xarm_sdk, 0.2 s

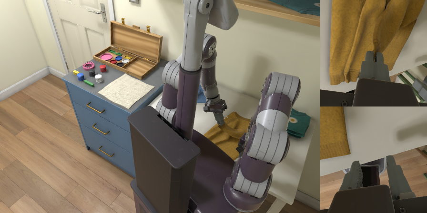R 288 -74 848, 0 -2 -100, 16 -99 2, 40. L 366 143 852, 8 -47 -88, 15 -86 48, 3. Base. Camera -410 -323 1751, 46 57 -68, 78 -63 0
right.set_servo_cartesian([288.4, -73.9, 848.4, 178.9, 0.3, 9.3])
right.set_gripper_position(366)
left.set_servo_cartesian([366.0, 142.6, 852.2, 151.2, 0.0, 9.6])
left.set_gripper_position(27)
base.move(0.0, 0.0, 0.0)

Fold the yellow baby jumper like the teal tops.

right.set_servo_cartesian([281.1, -39.6, 837.2, 179.9, 0.2, 9.8])
left.set_servo_cartesian([363.9, 155.5, 839.7, 149.9, -0.2, 10.1])
left.set_gripper_position(12)
